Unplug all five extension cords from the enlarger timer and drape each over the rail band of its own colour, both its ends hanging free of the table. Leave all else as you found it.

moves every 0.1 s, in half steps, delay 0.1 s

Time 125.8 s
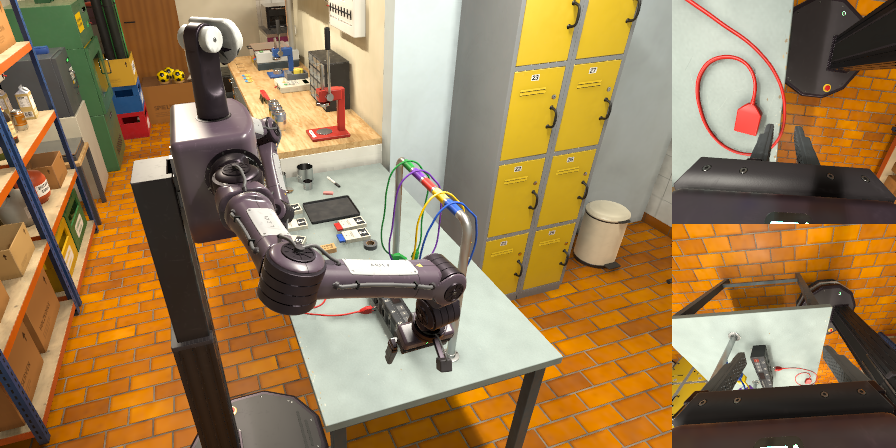C532 R533707436488593536405500469110e475615391 L438768573499600500405499468028e428647631

hold
L500500500
hold
hold
L496520499500502500500
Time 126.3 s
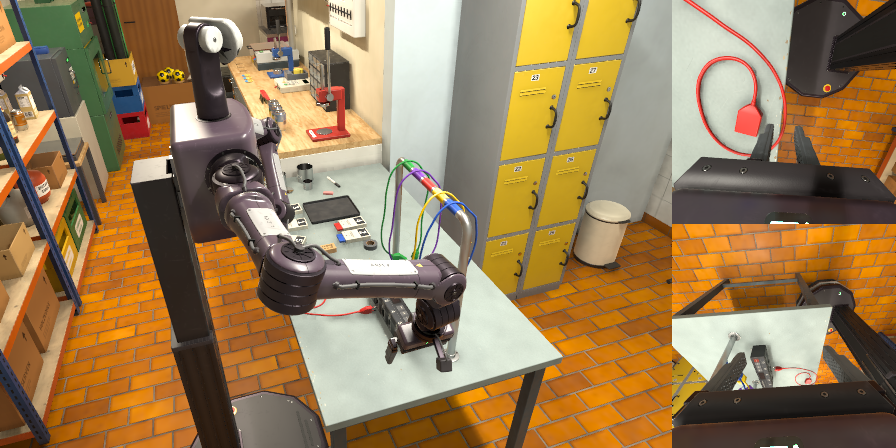C532 R533707436488593536405500469110e475615391 L438768572499600500405499468028e429647631

L494538498500504500500
L495544496500504500500
L498542499501504498500
L497536500
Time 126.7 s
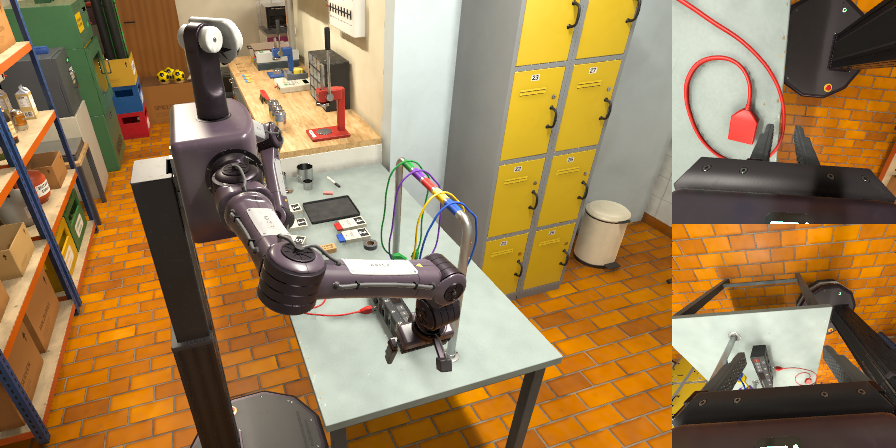C532 R533707436488593535405500469110e475615391 L438776572499600500405499470028e431652627

L497530500
L497518500
L499506502498500499500
hold
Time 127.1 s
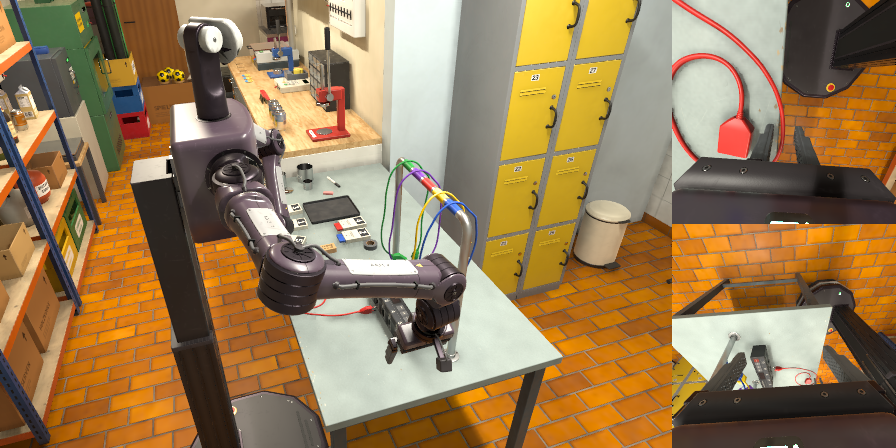C532 R533707436488593535405500469110e475615391 L438781572500600501404500471028e432655625

L499500502500500500472
hold
hold
hold
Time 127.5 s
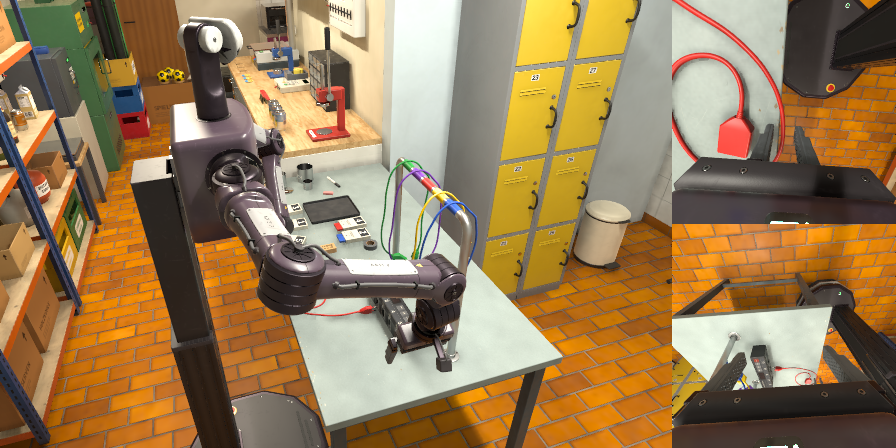C532 R533707436488593536405500469110e475615391 L438781572500600500404500471028e432654625

hold
hold
hold
hold
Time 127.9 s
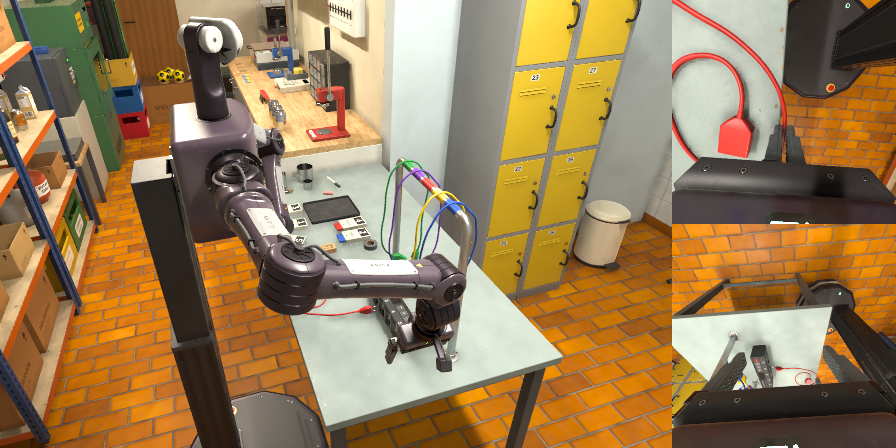C532 R533707436488593536405500469110e475615391 L438781572500600500404500471005e432654625

hold
hold
L498486499
L498466499
L504448501500498500500
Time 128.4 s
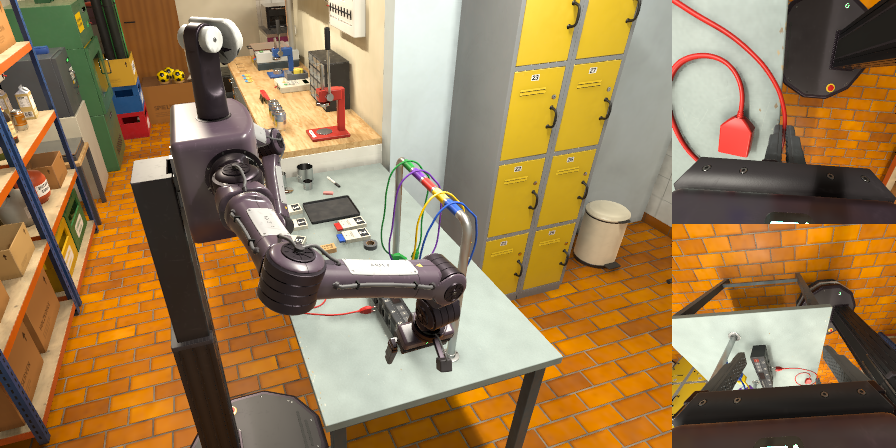C532 R533707436488593536405500469110e475615391 L438779572500600500404500471005e431654626

L510434501497496500500
L526418501496488499500
L541406502493482499500
L555400501491478498500
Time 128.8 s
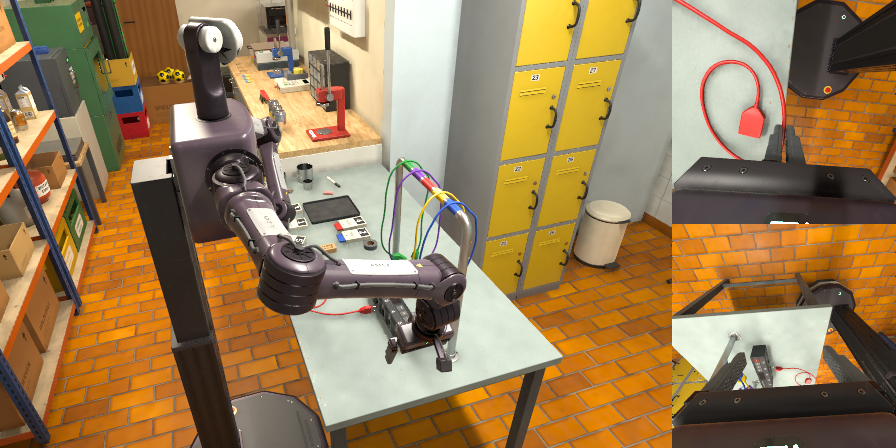C532 R533707436488593536405500469110e475615391 L442762572501600497406500465005e427642634

L561396500490476499500
L562392502490474499500
L562392502490474499500
L562394502489474501500e499452513
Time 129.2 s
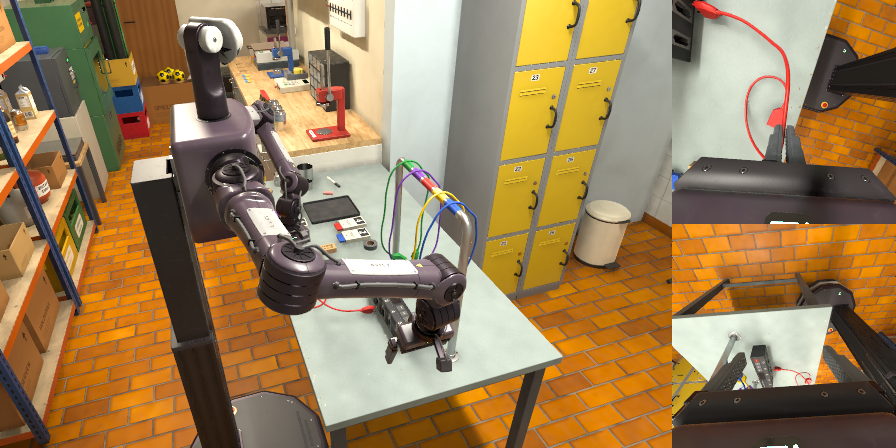C532 R533707436488593536405500469110e475615391 L454741572503600491413498450005e424634637

L561392500487474499500e501452508
L559390496487474497500
L555388495487474497500
L553386494486474495500
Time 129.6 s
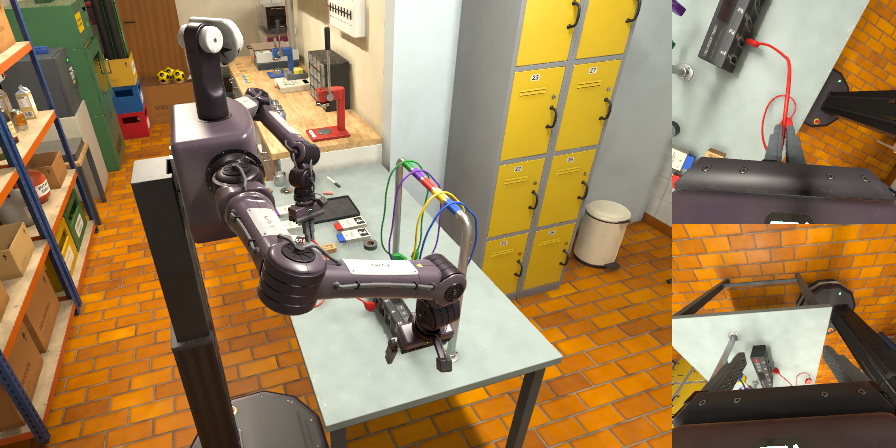C532 R533707436488593535405500469110e475615391 L468717572507598483425494434005e422623640

L553384491484474491500
L549384490482474490500
L546382487481474488500
L543382485479474487500e476468503
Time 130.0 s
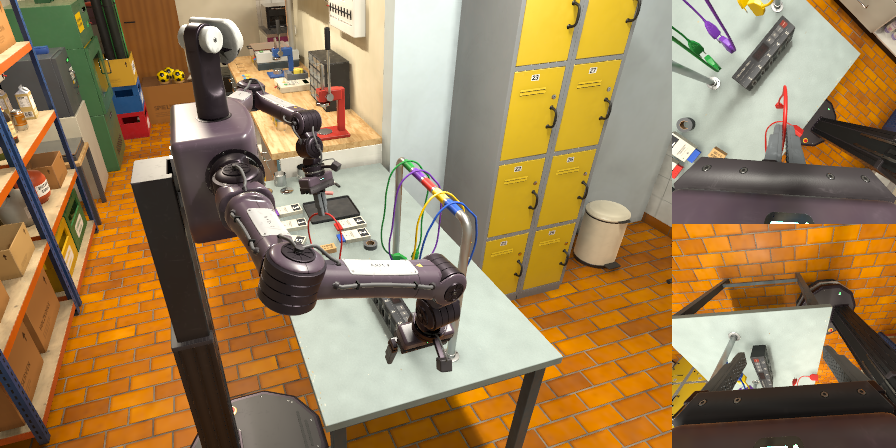C532 R533707436488593536405500469110e475615391 L480690570517595474439489421005e418616641

L541380483478474486500e476472503
L543380482477474487500e486474498
L540380479478476489500
L541378478479476487500
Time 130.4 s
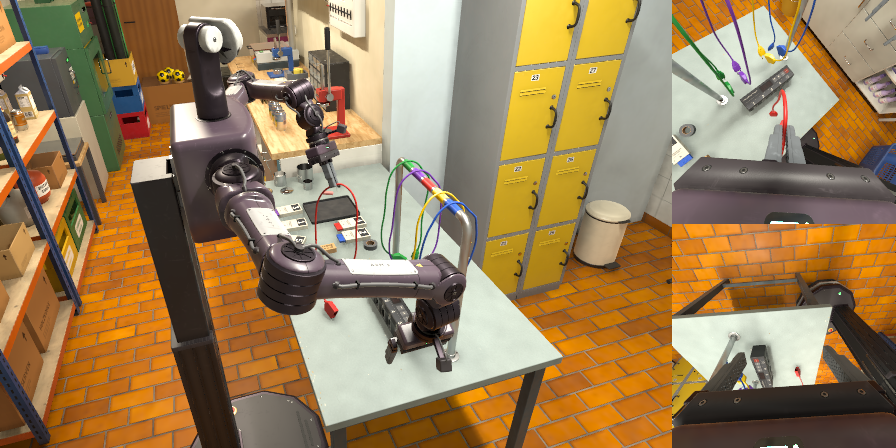C532 R533707436488593535405500469110e475615391 L490664566532587464455480413005e414610641

L540380476481476488500
L537380474482476490500
L536382471484476491500
L536382468485476492500e549450484
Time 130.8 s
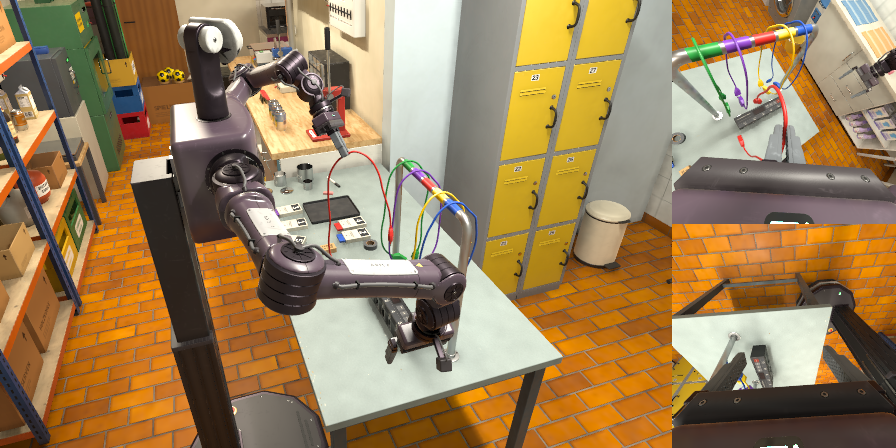C532 R533707436488593535405500469110e475615391 L499636561547578459470471409005e418604641

L535382467487476491500
L533382465489476491500e548436473
L532384464488476492500e532418464
L532384464488476492500e520412459
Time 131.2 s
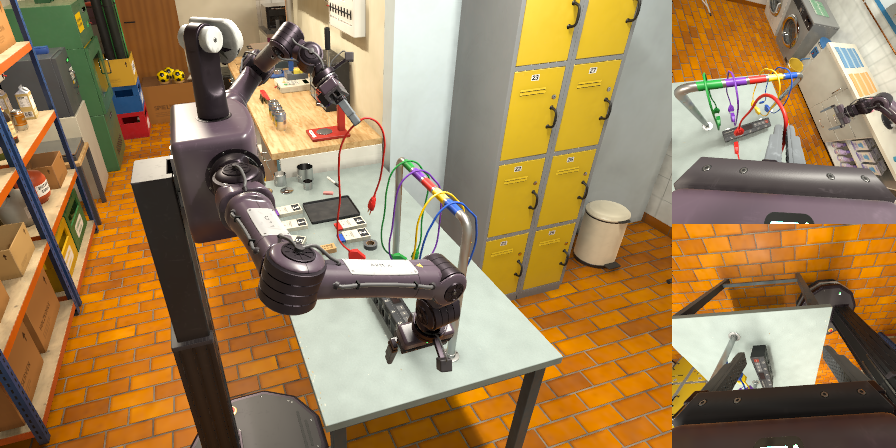C532 R533707436488593535405500469110e475615391 L508610554559571461485463409005e429591636

L530382465488478489500e513414452
L529390467488478489500e508424451
L526400470488480492500e501430450
L522416474490484494500e501444456
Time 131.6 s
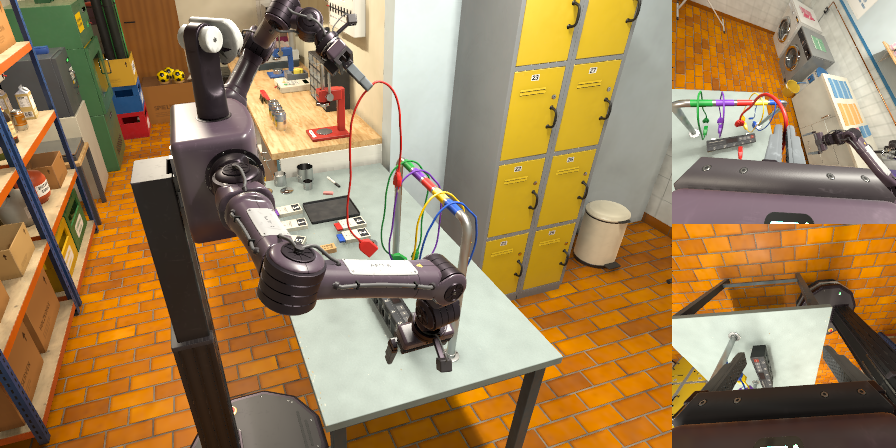C532 R533707436488593535405500469110e475615391 L515584545569564466498455411005e432572625

L517430480491488492500e505462464
L512450486494492495500
L507466492495494496500
L501482498
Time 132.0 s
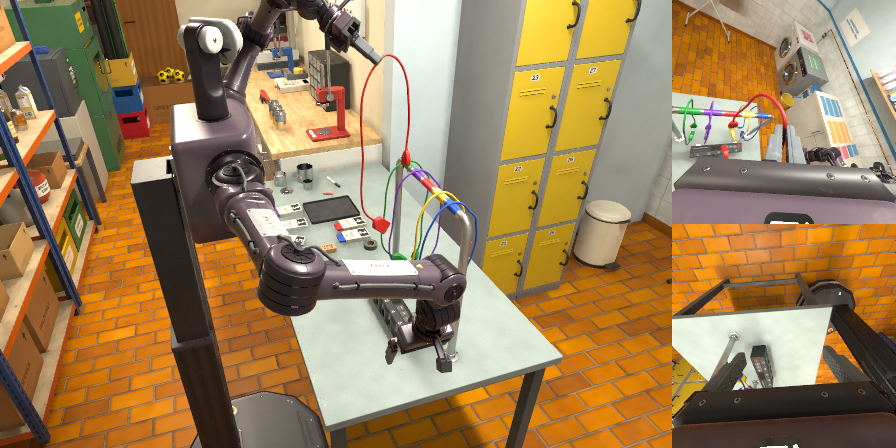C532 R533707436488593536405500469110e475615391 L520569540574559469505449414005e433563617

L497494500
hold
hold
hold
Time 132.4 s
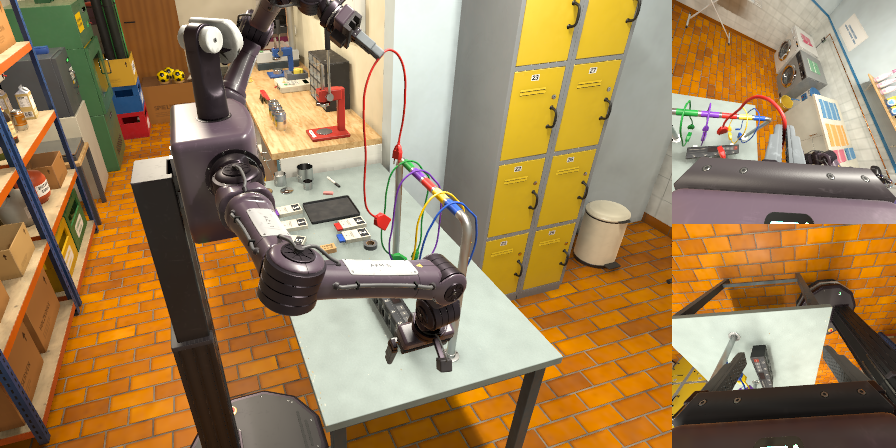C532 R533707436488593536405500469110e475615391 L521566540576558470506448415005e433562616

hold
L495500503
hold
L495500503
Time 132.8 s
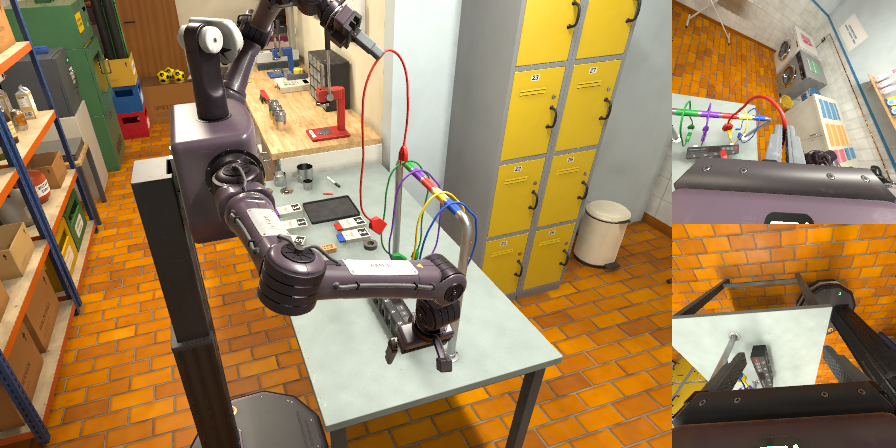C532 R533707436488593536405500469110e475615391 L521566540576558470506448415005e433562616

hold
hold
hold
L513500506
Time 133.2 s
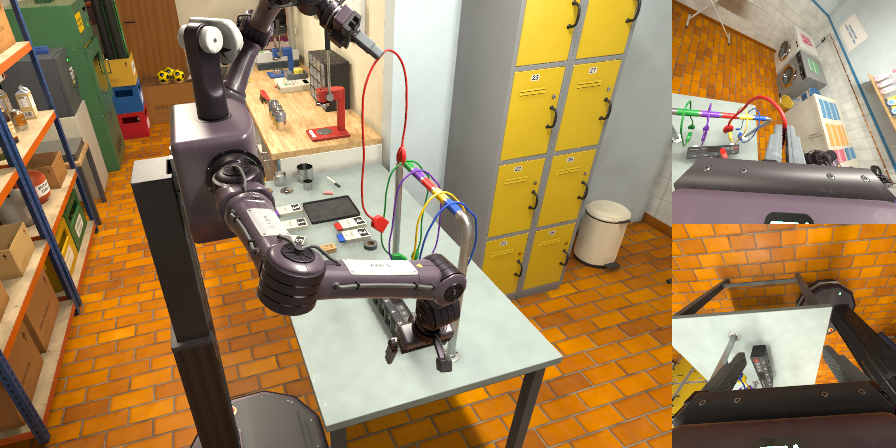C532 R533707436488593536405500469110e475615391 L520566540576558470506448415005e433562616

L532500512500500497500
L554500521501498496500
L573500527501498496500
L587500531500498494500
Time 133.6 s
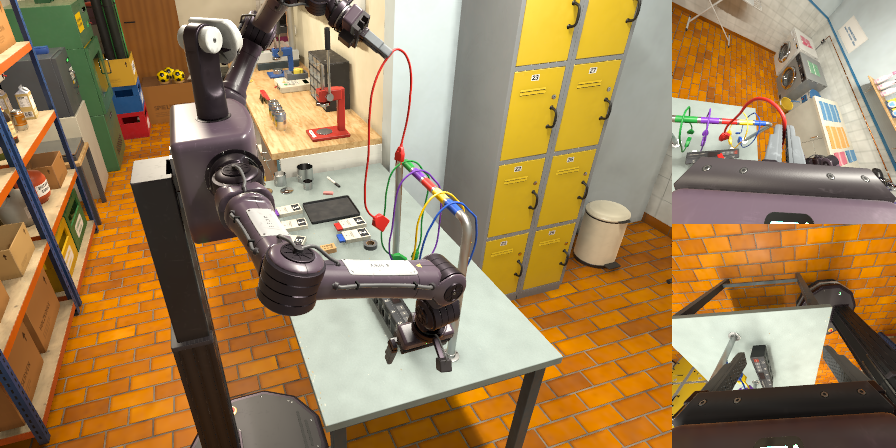C532 R533707436488593536405500469110e475615391 L528566543576557470505448415005e436562615

L596500534500498494500e533504484
L598500533502500494500e535502478
L597506535502498494500e541506475
L593524534503498497500e544512475
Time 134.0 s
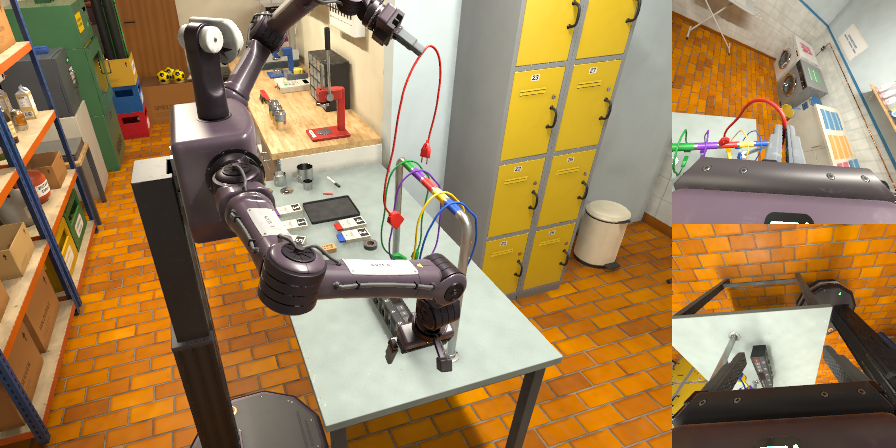C532 R533707436488593535405500469110e475615391 L550567549578555471504449414005e444563611

L585546530504498501500
L565572523505498507500
L542592516506498511500
L522604511508498512500
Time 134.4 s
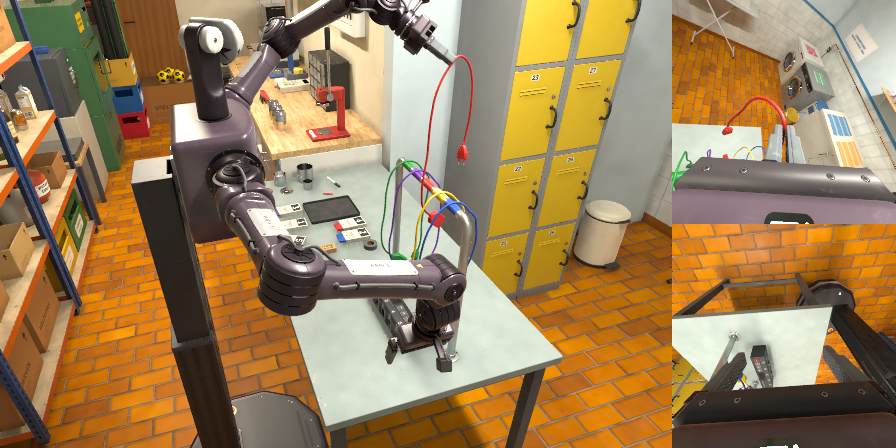C532 R533707436488593535405500469110e475615391 L569577556577558474507452413005e454566605

L509608508508498515500
L503610505508498518500
L505612504508498518500
L507612504508498515500e528524490
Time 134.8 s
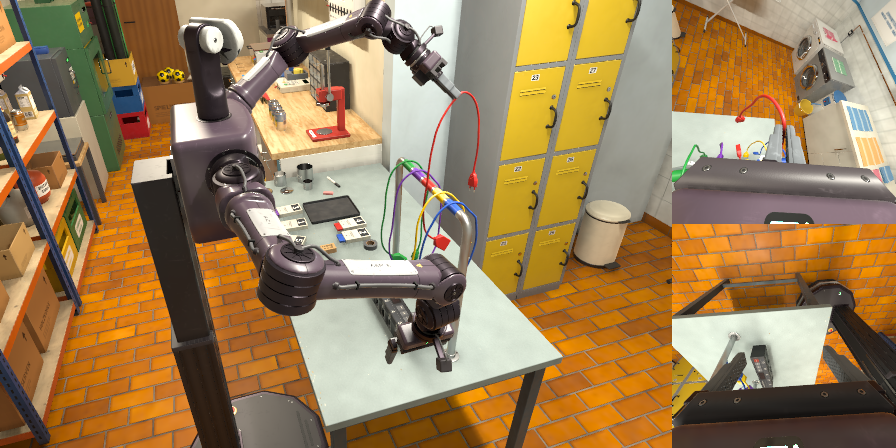C532 R533707436488593536405500469110e475615391 L573601557570568479514458410005e460573605

L507610504508500515500e529524485
L506608505508500518500e530528481
L505610507508498518500
L506608505508498515500
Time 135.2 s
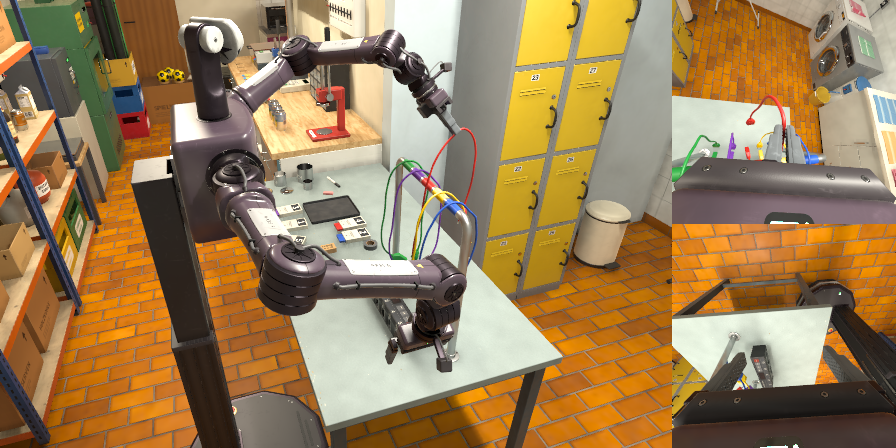C532 R533707436488593536405500469110e475614391 L575626558561578484519466408005e466579602

L506606505508498515500
L505596504507498514500
L503582503506500511500
L502560504506500508500
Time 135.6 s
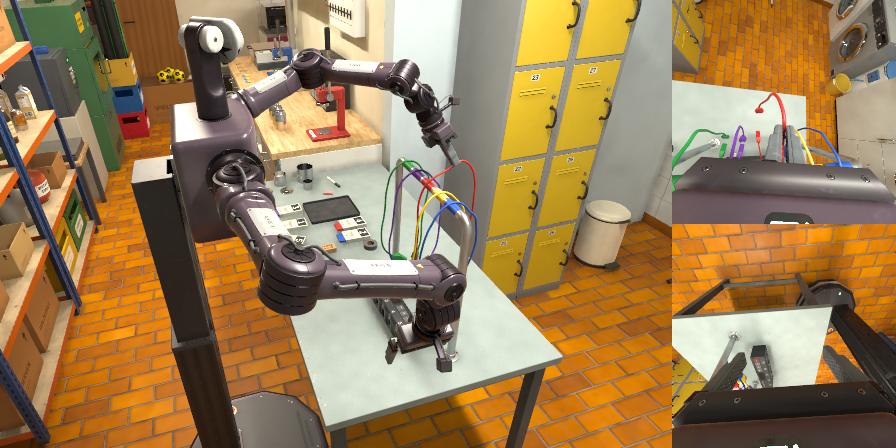C532 R533707436488593535405500469110e475614391 L577649559551586490524474406005e474587596

L499538504503498505525
L497520503
hold
hold
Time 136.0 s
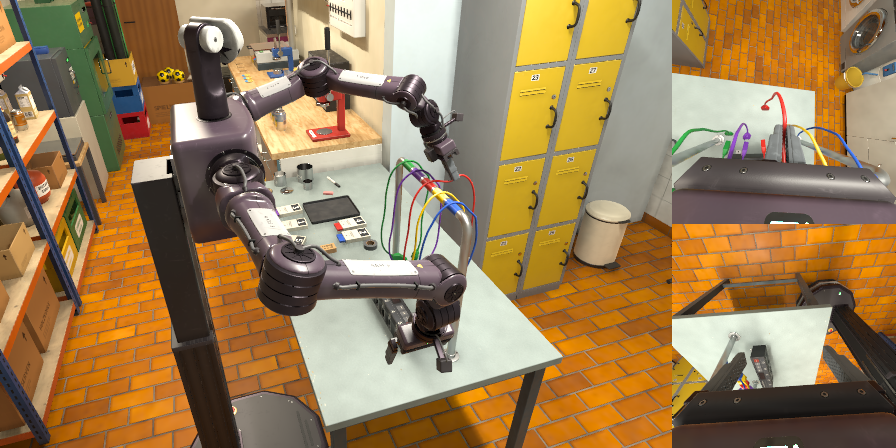C532 R533707436488593536405500469110e475614391 L578659559546588492526478406005e477591592

hold
hold
hold
hold
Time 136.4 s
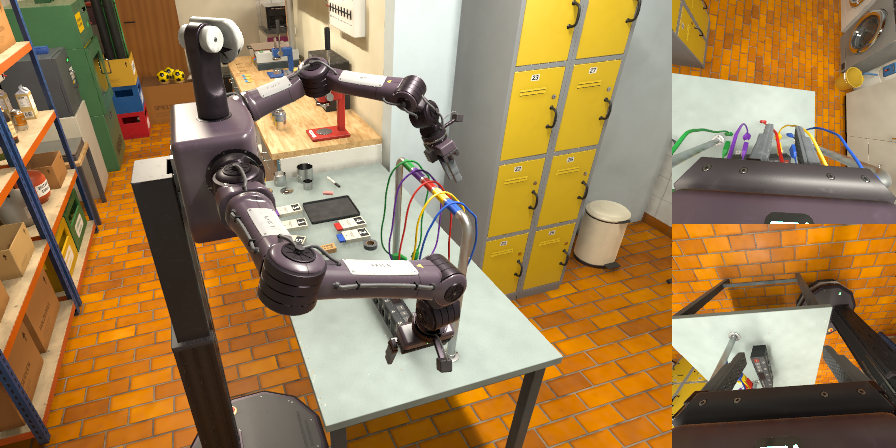C532 R533707436488593536405500469110e475614391 L578659559547588492526478406030e477591592

hold
L492480501496502502503
L486458498492502503513
L473436497486504504500
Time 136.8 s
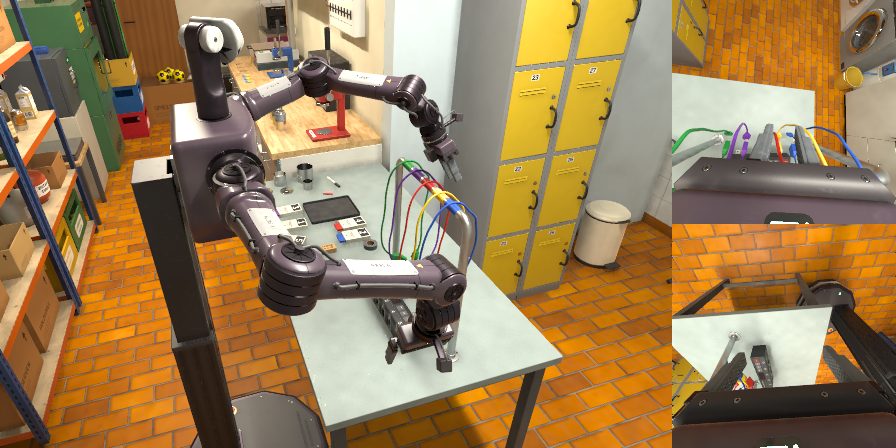C532 R533707436488593536405500469110e475614391 L578658559546588491525477406030e476590593

L454426497482506505540
L426446502479506508540
L404474503478506507540e443494586
L396492507479504506540e436506590
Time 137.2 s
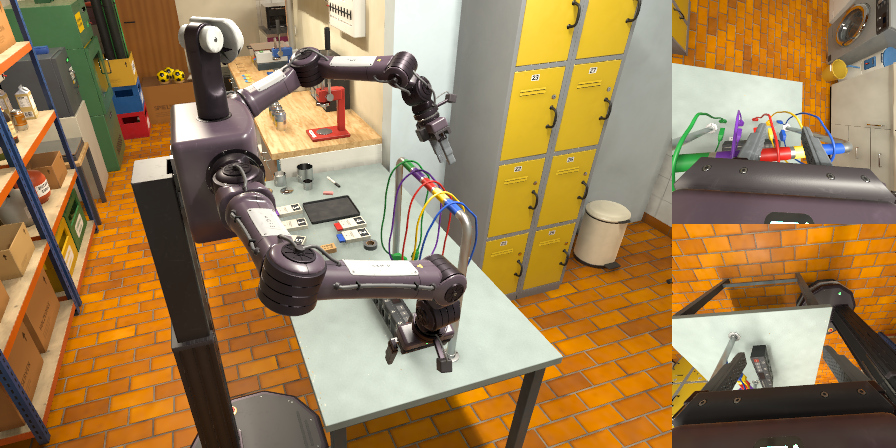C532 R533707436488593536405500469110e475614391 L568644558542588478523467409057e470585602

L400498505481504507539e438516579
L421502502485504505500e453518557
L446504501490504505500e467512535
L472504499495502503500
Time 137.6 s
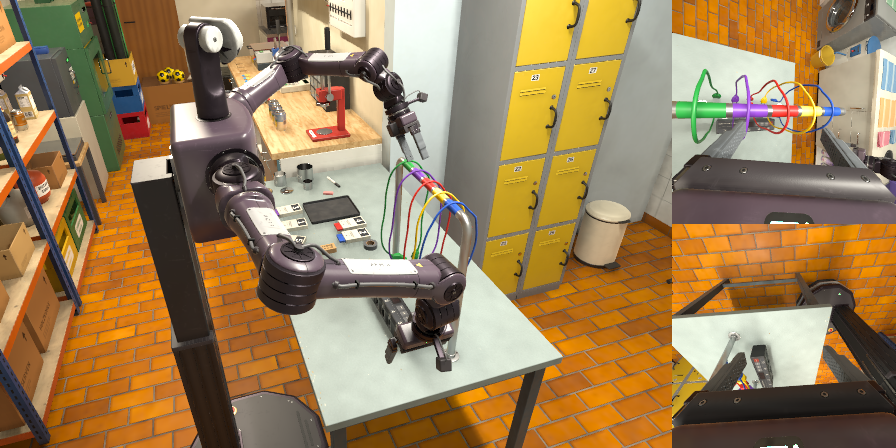C532 R532706436488593536405500469110e475614391 L548643559538586465522455413110e457588620

hold
hold
hold
hold
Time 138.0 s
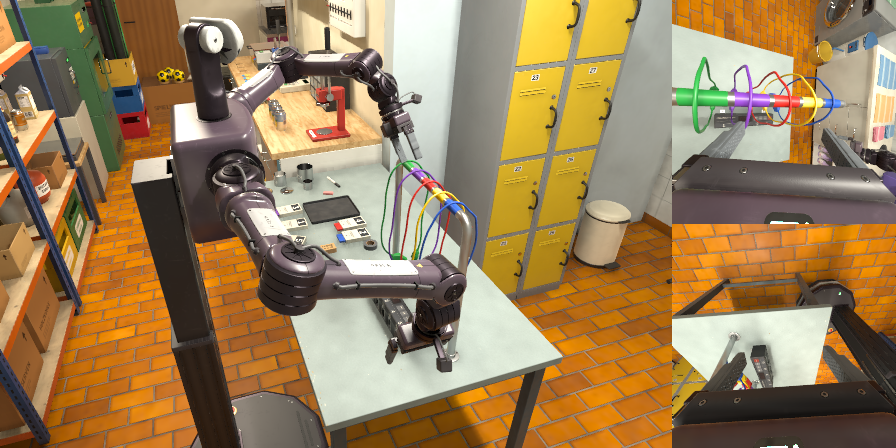C532 R533707436488593536405500469110e475615391 L545643559537585463522453414110e454588622

L481500507
L464502514500500497500
L442502521502500494500
L424504526502498494500
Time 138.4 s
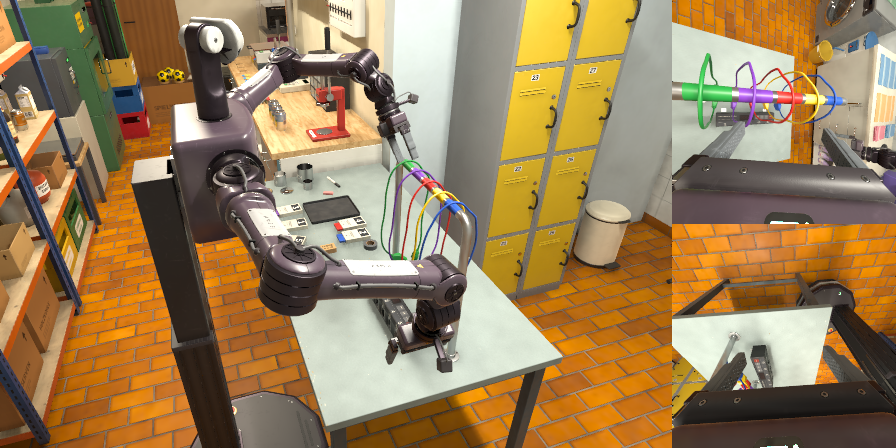C532 R533707436488593536405500469110e475615391 L542643560537585463522453414110e451589624

L415504529501498493500
L411506531501498493500
L411506531502498494500
L413506530502498494500
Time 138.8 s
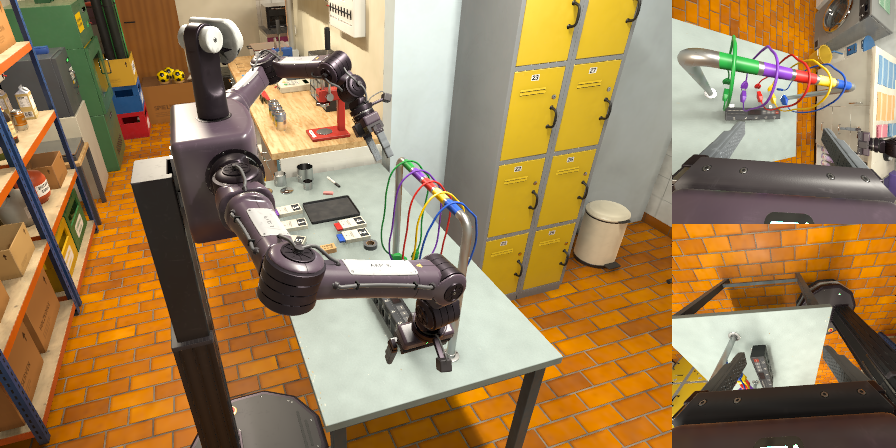C532 R533707436488593536405500469110e475615391 L524644566543583465520453414110e435594635

L417504528502500494500
L424504526502500494500
L442504521501500496500
L463504512500500497500
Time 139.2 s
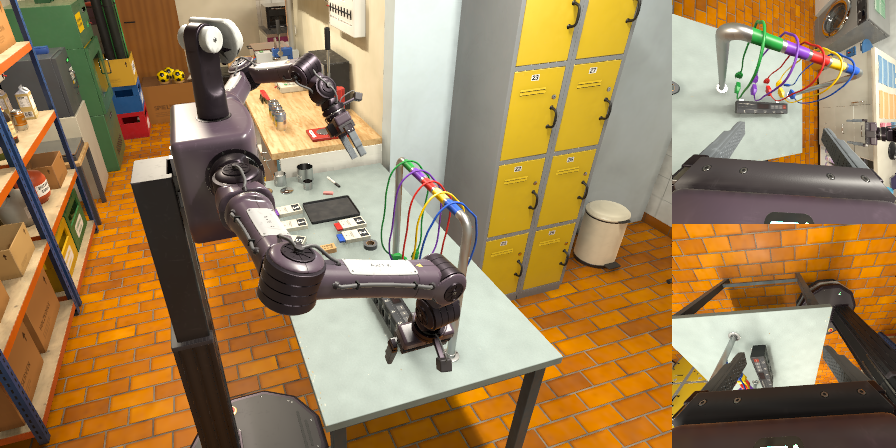C532 R533707436488593536405500469110e475615391 L506645573547582467519454413110e415600640

L482502505
hold
L497500500
hold
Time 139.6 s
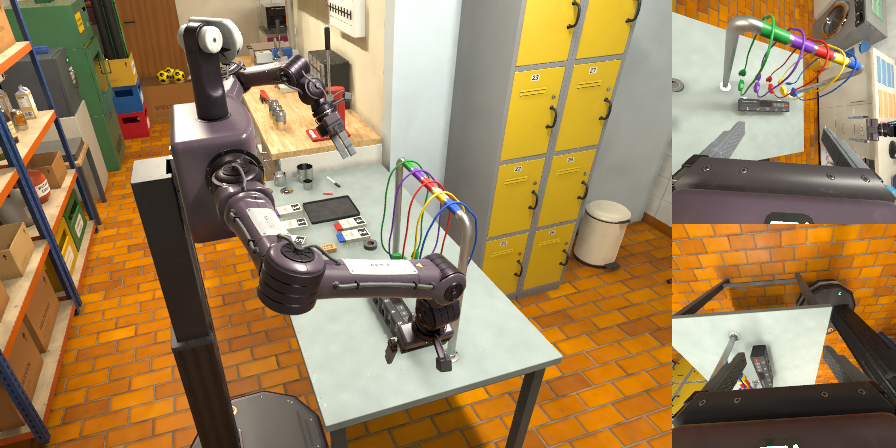C532 R533707436488593535405500469110e475615391 L501646575549581467518454413110e409603641

hold
hold
hold
hold
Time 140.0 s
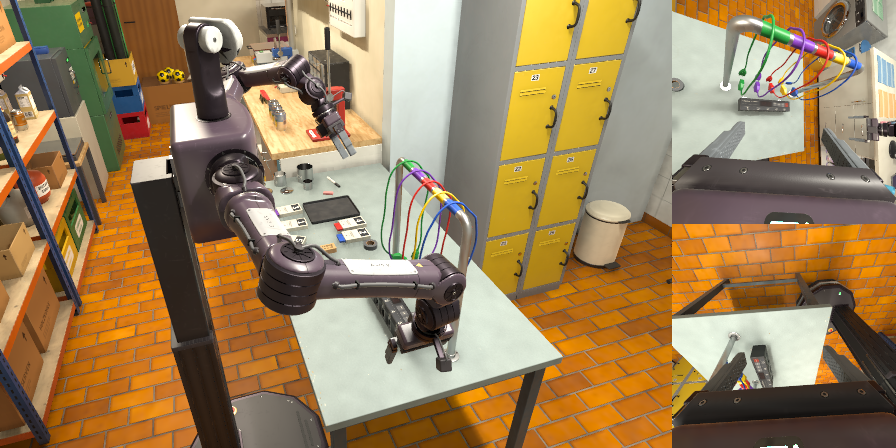C532 R533707436488593535405500469110e475615391 L501646575548581467518454413110e409603641

hold
hold
hold
hold
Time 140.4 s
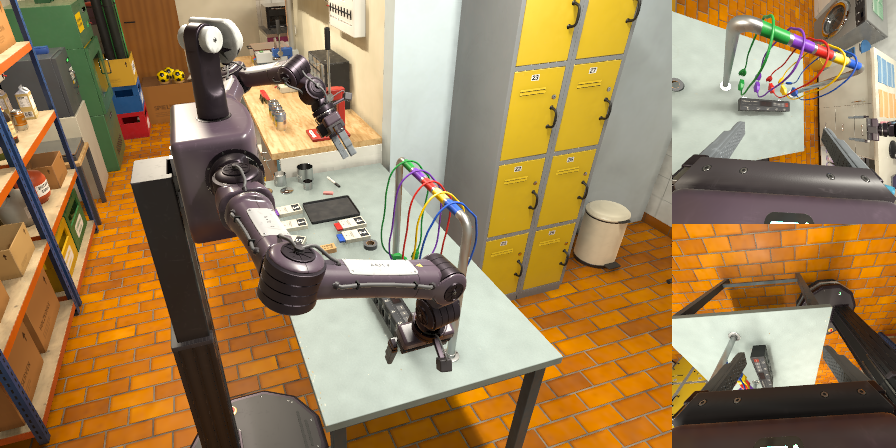C532 R533707436488593535405500469110e475615391 L501646575548581467518454413110e409603641

hold
hold
hold
hold
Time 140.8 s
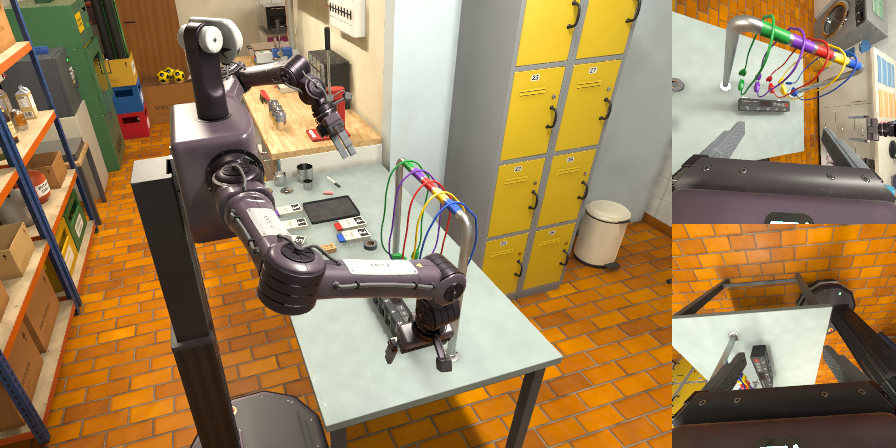C532 R533707436488593535405500469110e475615391 L501646575548581467518454413110e409603641

done
